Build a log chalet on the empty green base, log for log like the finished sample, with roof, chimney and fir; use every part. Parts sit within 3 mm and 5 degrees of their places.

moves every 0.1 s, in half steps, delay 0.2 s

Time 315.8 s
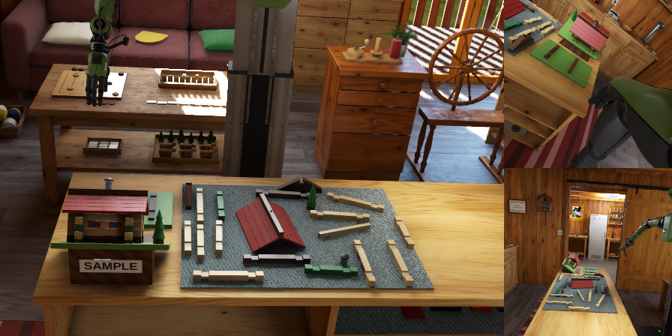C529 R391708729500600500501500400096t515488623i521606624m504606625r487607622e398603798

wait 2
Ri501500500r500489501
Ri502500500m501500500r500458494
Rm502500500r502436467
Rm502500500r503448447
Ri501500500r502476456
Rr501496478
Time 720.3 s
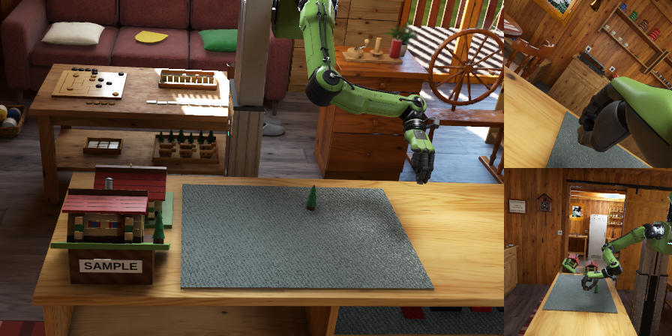C529 R638712638497592460507461408010t515534624i524558626m506559625r490543555e565662672

R497452500e500454500
R500450500e500454500
R500456500e500456500
R499470499e497462503
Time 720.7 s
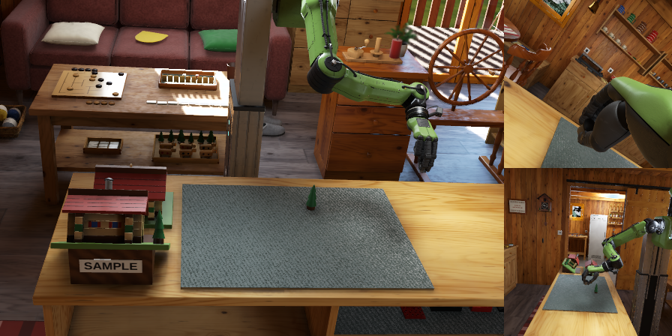C529 R638702638497592460507461408010t515534624i524558626m506559625r490543555e565652672

R497486500
hold
hold
hold
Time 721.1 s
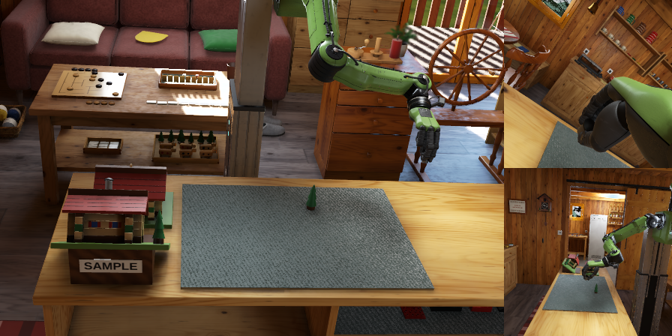C529 R638696638497592461507461408010t515534624i524558626m506559625r490543555e565644673

hold
hold
B498500500
B494500500
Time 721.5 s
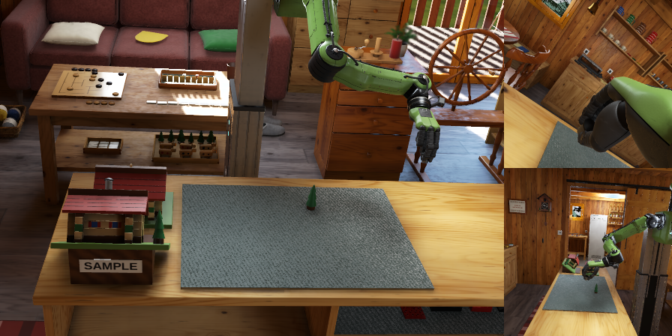C529 R638696638497592461507461408010t515534624i524558626m506559625r490543555e565645673

B488500500
B482500500
B477500499
R497498500 B472500499
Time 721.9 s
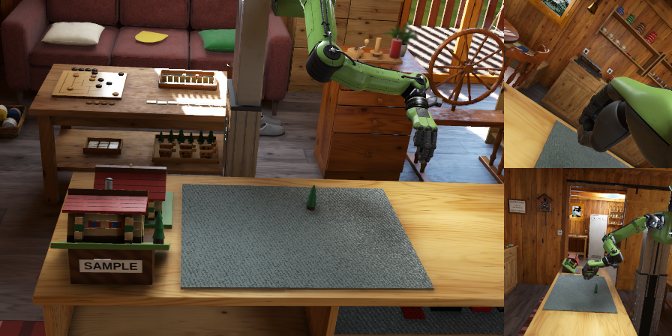C529 R635696638497592461507461408010t515534624i524558626m506559625r490543555e562645672

B466500499
B461500499
B456500499
B452500499
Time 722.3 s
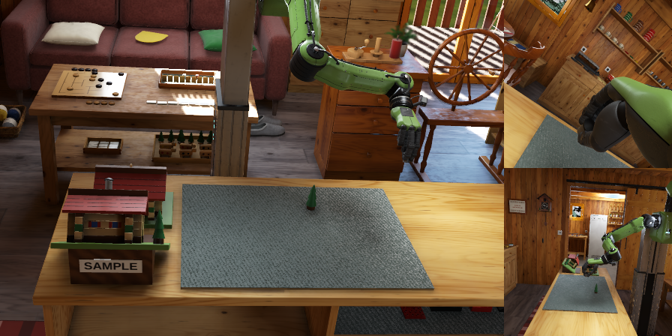C529 R622696636497592461507461408010t515534624i524558626m506559625r490543555e551645671

B448500499
B444500499
B440500499
B437500499
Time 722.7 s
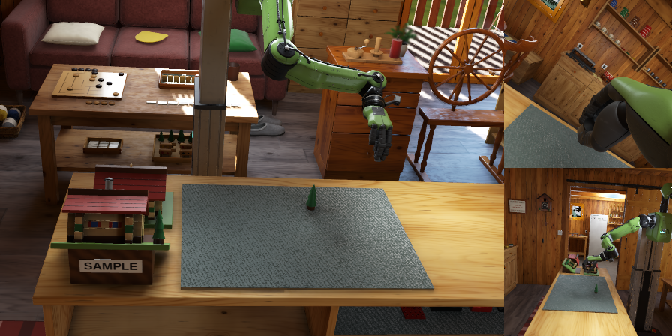C529 R604696634497592461507461408010t515534624i524558626m506559625r490543555e531645669

Rt500511497m500494498 B433500499
B431500499
B429500499
B427500499
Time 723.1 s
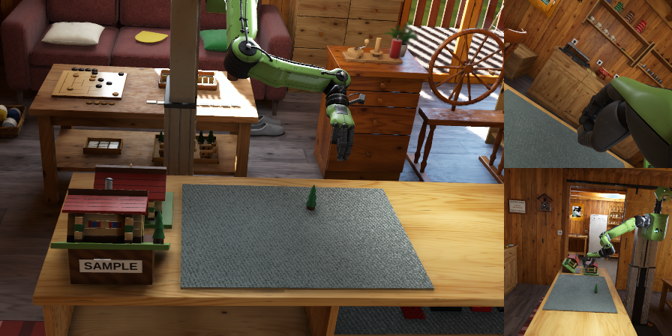C529 R574696632497592461506461408010t514534624i524558625m506559625r490543555e504645667

B425500499
B424500498
B423500498
B422500498
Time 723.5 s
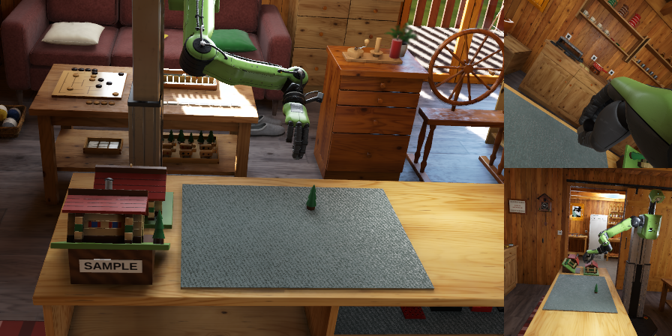C529 R542696629497592461506461408010t514533624i523558625m507559626r490543555e473645664

B422500499
B424500499
B424500499
B426500499
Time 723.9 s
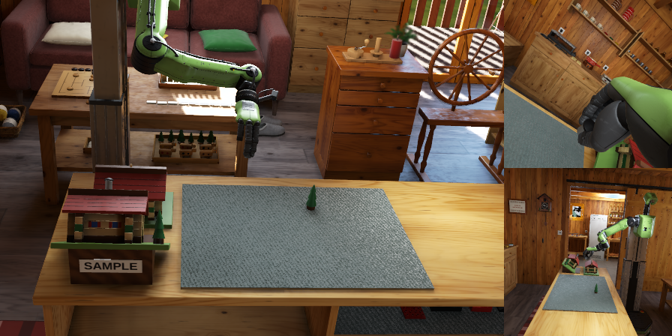C529 R509696626497592461506461408010t514533624i523558625m507559626r490543555e440645662

B427500498
B429500498
B432500499
B435500499
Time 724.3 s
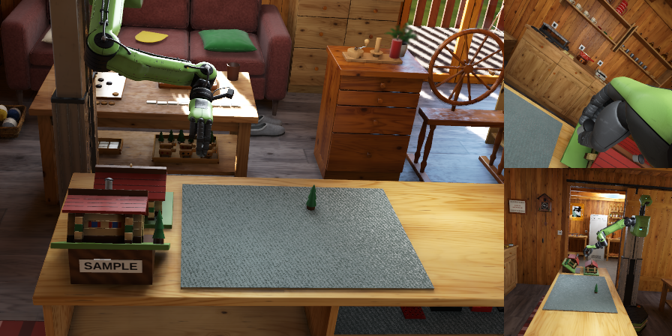C529 R481696623497592461506461408010t514533624i523558625m507559626r490543555e409645659

B438500499
B441500499
B445500499
B449500499
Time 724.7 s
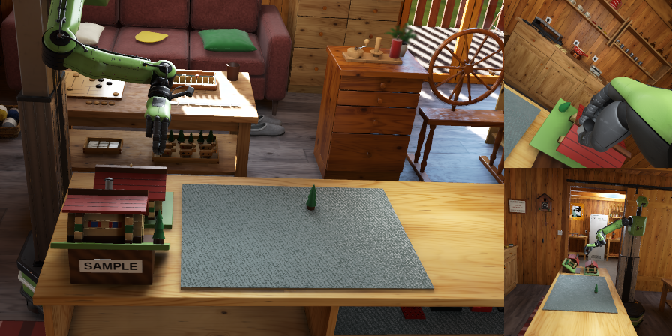C529 R450696621497592461505461408010t514533624i523558625m507559626r490543555e381645657

B454500499
B458500499
B463500499
B468500500
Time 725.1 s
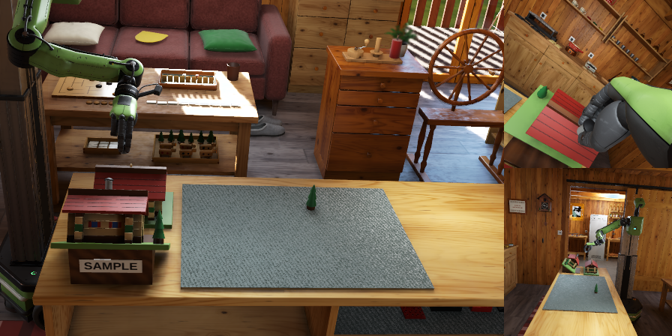C529 R429695619497592461505461408010t514533624i523558625m507559626r490543555e358645655

B474500500
B479500500
B484500500
B489500500
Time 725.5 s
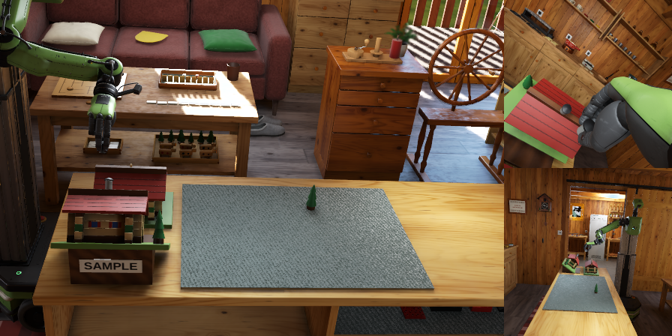C529 R417695618497592461505461408010t514533624i523558625m507559626r490543555e344645654

hold
hold
Rt502512496m499494496
hold
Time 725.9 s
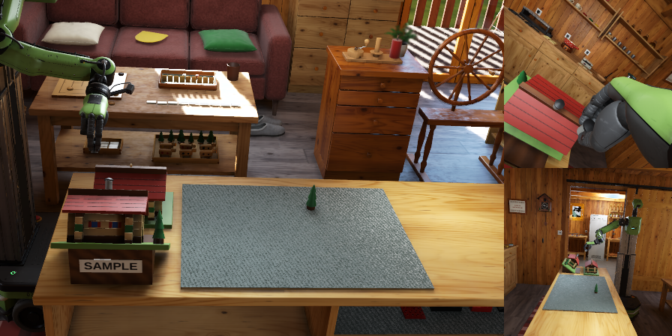C529 R411695618497592461505461408010t514533624i523558625m507559626r490543555e339645654

hold
hold
hold
hold
